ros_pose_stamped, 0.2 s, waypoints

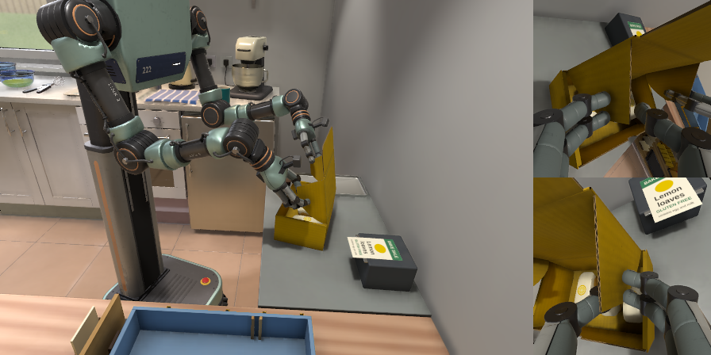R 616 -121 142, 59 35 -73, 15 -93 -32, 0, tips 0 -8 146, 12 8 146, -12 7 145. L 600 66 169, 48 -66 -58, -24 -73 64, 24, tips 0 21 146, 12 -20 146, -12 -20 147. Base. Camera 759 -810 562, -30 84 -46, 93 35 4
right_pose: {position: {x: 0.6161, y: -0.1211, z: 0.1418}, orientation: {x: -0.930, y: -0.020, z: -0.321, w: 0.180}}
right_gripper: {position: 0.0000}
right_thumb: {thumb_x: 0.0000, thumb_y: -0.0084, thumb_z: 0.1455}
right_index: {index_x: 0.0115, index_y: 0.0080, index_z: 0.1462}
right_middle: {middle_x: -0.0115, middle_y: 0.0072, middle_z: 0.1454}
left_pose: {position: {x: 0.5995, y: 0.0656, z: 0.1693}, orientation: {x: 0.888, y: -0.019, z: 0.279, w: 0.364}}
left_gripper: {position: 0.0244}
left_thumb: {thumb_x: 0.0000, thumb_y: 0.0215, thumb_z: 0.1456}
left_index: {index_x: 0.0115, index_y: -0.0200, index_z: 0.1463}
left_middle: {middle_x: -0.0115, middle_y: -0.0202, middle_z: 0.1468}
base: {forward: 0.0000, left: 0.0000, turn_left: 0.000}

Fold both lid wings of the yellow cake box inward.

right_pose: {position: {x: 0.6110, y: -0.1217, z: 0.1340}, orientation: {x: -0.899, y: -0.036, z: -0.396, w: 0.186}}
right_thumb: {thumb_x: 0.0000, thumb_y: -0.0005, thumb_z: 0.1417}
right_index: {index_x: 0.0115, index_y: 0.0039, index_z: 0.1445}
right_middle: {middle_x: -0.0115, middle_y: 0.0043, middle_z: 0.1447}
left_pose: {position: {x: 0.5922, y: 0.0646, z: 0.1626}, orientation: {x: 0.884, y: -0.024, z: 0.292, w: 0.365}}
left_gripper: {position: 0.0236}
left_thumb: {thumb_x: 0.0000, thumb_y: 0.0212, thumb_z: 0.1455}
left_index: {index_x: 0.0115, index_y: -0.0190, index_z: 0.1461}
left_middle: {middle_x: -0.0115, middle_y: -0.0199, middle_z: 0.1467}
